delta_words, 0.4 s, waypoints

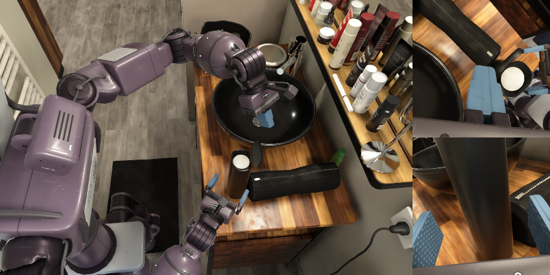R 84 862 412, 50 2 86, 86 1 -50, 94. L 174 670 520, 36 84 -39, -73 -1 -68, 0. Camera 992, 1 82 57, 100 -1 0

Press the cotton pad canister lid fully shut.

R right 26 down 4 away 47 tipaway 0 L right 22 down 27 near 23 open 1
